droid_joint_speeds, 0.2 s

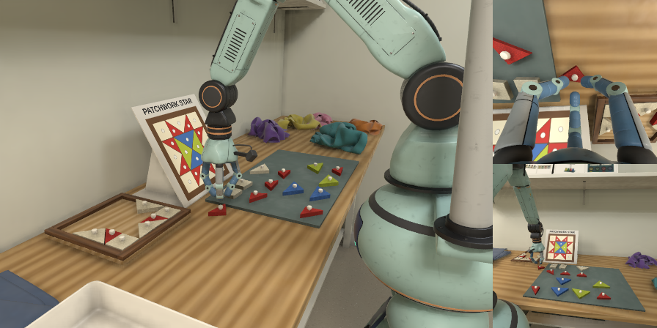R joints -5 33 115 -1 26 -52, 434 40 59, 0 0 -100, 54 84 0, 22, tips 0 -19 147, 17 10 147, -16 9 146. Torso joints 308. Base. Camera 16 740 419, 42 -85 -33, -90 -44 1

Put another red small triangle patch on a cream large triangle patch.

[0.00, 0.10, -0.03, 0.00, -0.07, 0.00, 0.85, 0.000, 0.000, 0.000, 0.000, 0.000, 0.000, 0.000, 0.000, 0.000, 0.000, 0.000, 0.000, 0.00]
